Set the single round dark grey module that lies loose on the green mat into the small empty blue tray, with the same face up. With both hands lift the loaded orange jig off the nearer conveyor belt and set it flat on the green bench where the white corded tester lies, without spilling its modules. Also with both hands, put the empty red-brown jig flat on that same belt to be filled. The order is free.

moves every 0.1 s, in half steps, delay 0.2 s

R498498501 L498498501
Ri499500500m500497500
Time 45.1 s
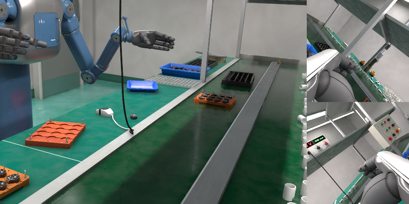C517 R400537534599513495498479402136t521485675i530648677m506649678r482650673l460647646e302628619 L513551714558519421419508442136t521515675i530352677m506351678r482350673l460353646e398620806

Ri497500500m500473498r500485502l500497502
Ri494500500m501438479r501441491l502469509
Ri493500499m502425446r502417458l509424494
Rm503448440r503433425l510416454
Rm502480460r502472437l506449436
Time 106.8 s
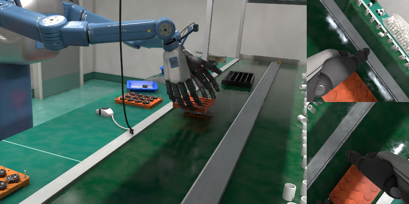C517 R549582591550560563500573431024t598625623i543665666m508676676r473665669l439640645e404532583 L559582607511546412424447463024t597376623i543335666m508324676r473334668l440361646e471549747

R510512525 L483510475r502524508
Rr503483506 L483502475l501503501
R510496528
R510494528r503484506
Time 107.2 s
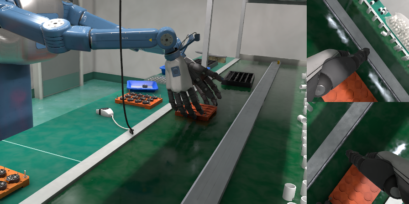C517 R551589590551560562500572431024t598625623i543665666m508675677r473664669l439640645e405535585 L561589606513546412424447462024t597376623i543335666m508324676r474335668l440362646e470552745

Lr500522507l500502501
Rm500488505
R505492519 L486496483l499501501
R503492508r503485505 L492496493r499521507
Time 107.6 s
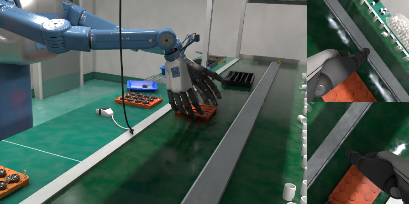C517 R551589590552560561499572430023t598625623i543665666m508675677r473664669l439640645e405535586 L561589606514546413424448460024t597376623i543335666m508324676r474336669l440362646e470552744

R500490497m500489504 L498492501l499501501
R497488492 L502488509r499519506l499500500
R493482491m500494502r503490504 L501482512r499516505l499498499
R491476489m500497501r502493503 L501476514r501512504l500498499
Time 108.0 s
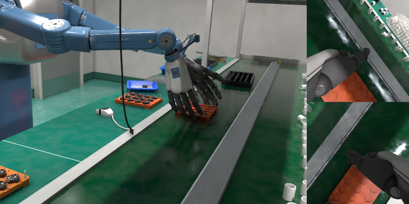C517 R551589588552559562500573431021t598625623i543665666m508671678r473661670l439640645e405535585 L562589607513545412425447462024t597376623i543335666m508324676r473339670l440363647e470553745

R492466493m500501500r501497502 L499468511r501507503l500498499
R493462498m500505498r500501500 L498462504r501501501e502486499
R494450499m500508497r498510496 L497450502r500488496e506476495
R493432501m500507497r498511495 L495432504r500484494e508470497
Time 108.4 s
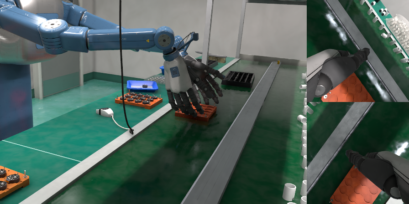C517 R550587586553556564502575433019t598625623i543665666m508666680r475653673l439640645e403535583 L563586610512543410425444464024t597376623i543335666m508324676r473351674l439361646e471552749

R475418507 L481418515r500487495e510472513
R453416514m500502499 L460414527e511478530
R429428520 L437426537e510486551
R415442524 L424444545
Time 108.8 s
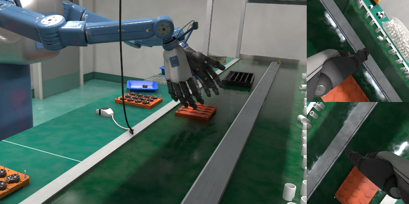C517 R548574586553555564502575434023t598625623i543665666m508675677r474664669l439640645e401531579 L561573611512541410426443465024t597376623i543335666m508324676r473337669l439360646e473547751

R413462525e440506443 L422462546
R420468525 L429470543
R436476520 L444478532
R453484514 L459484522
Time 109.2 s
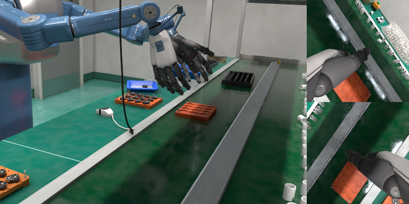C517 R535563589555555563502574433024t598625623i543665666m508676676r473665668l439640645e388531565 L550562618513541410426444464024t597376623i543335666m508324676r473335669l439360646e475546765

R473492508 L477490513500504500500
L489496506
hold
L498498501
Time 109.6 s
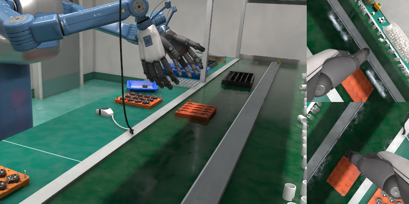C517 R523558593554555564502575434024t598625623i543665666m508676676r473665668l439640645e381531559 L539558624512541410426444464024t597376623i543335666m508324676r473335669l439360646e474546771

hold
hold
hold
hold
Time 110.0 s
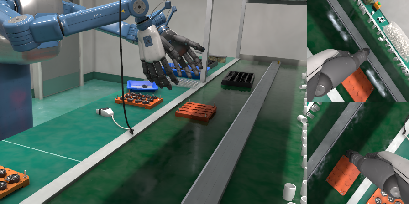C517 R523558593553555565502575434024t598625623i543665666m508676676r473665668l439640645e381531559 L539558624511541410425444465024t597376623i543335666m508324676r473335669l439360646e474546772

R496498501 L496498501
hold
hold
hold
hold
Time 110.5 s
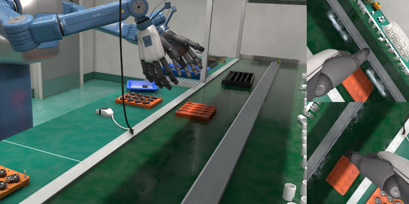C517 R523559593553555565502575434024t598625623i543665666m508676676r473665668l439640645e380531559 L538558624511541410425444465024t597376623i543335666m508324676r473335669l439360646e474546772

hold
hold
hold
hold
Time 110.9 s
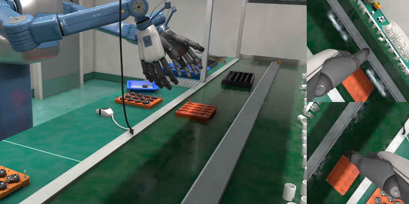C517 R523559593553555565502575434024t598625623i543665666m508676676r473665668l439640645e380531559 L538558624511541410425444465024t597376623i543335666m508324676r473335669l439360646e474546772

hold
hold
hold
hold
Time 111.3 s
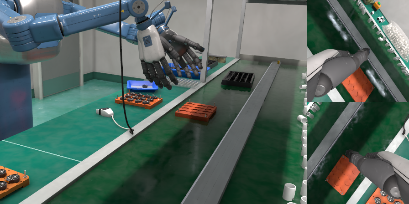C517 R523559593553555565502575434024t598625623i543665666m508676676r473665668l439640645e380531559 L538558624511541410425444465024t597376623i543335666m508324676r473335669l439360646e474546772

done
